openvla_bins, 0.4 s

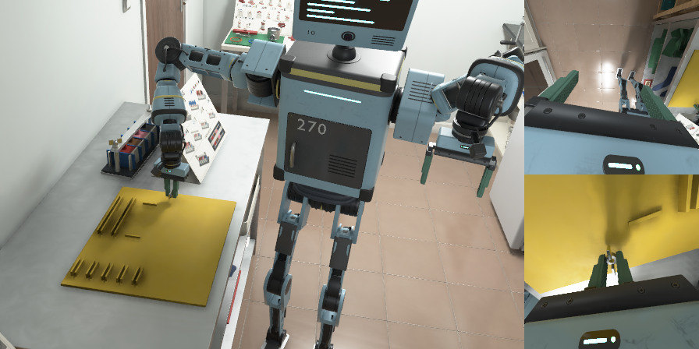R -315 65 1880, -8 84 54, -97 -20 17, 17. L 417 21 1185, -7 84 54, -94 -23 24, 110. Base. Camera 1130, 7 -84 -54

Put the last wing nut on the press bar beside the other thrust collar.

80 79 124 128 128 128 0 128 128 128 128 128 128 255 128 128 128
